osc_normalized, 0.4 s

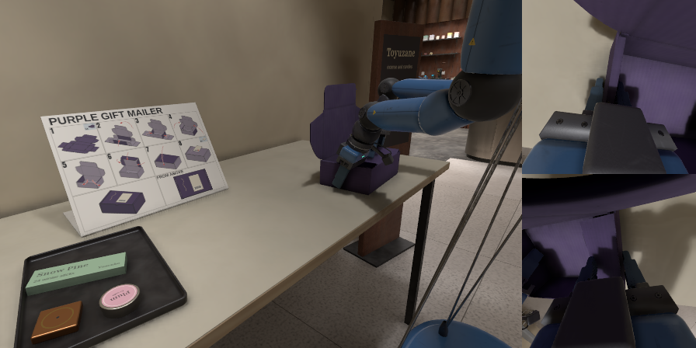R 455 -185 64, 8 20 -98, 9 -98 -19, 48. L 450 39 22, 40 2 -92, 6 -100 0, 24. Base. Camera -6 816 335, 69 -66 -31, -70 -71 -3

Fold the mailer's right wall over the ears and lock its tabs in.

[0.008, -0.015, -0.144, -0.205, -0.122, -0.040, 0.20, 0.000, 0.000, 0.000, 0.000, 0.000, 0.000, 0.50, 0.000, 0.000, 0.000]
